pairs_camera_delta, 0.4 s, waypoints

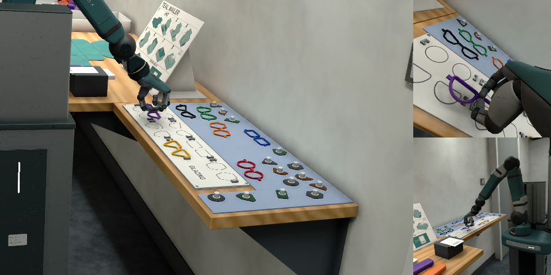R -156 -71 2041, -13 91 39, 95 0 31, 0, tips 18 35 106, 19 52 108, 6 44 63. Base. Camera 653, 11 -94 -33

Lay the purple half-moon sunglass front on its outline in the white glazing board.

position x=+0 y=+0 z=+0 rotation rx=-0.1 ry=+0.1 rz=+0.0 thumb thumb_x=+2 thumb_y=+17 thumb_z=-11 index index_x=+3 index_y=-15 index_z=-11 middle middle_x=+0 middle_y=+0 middle_z=+0 | base forward=+71 left=+0 turn_left=+0.0
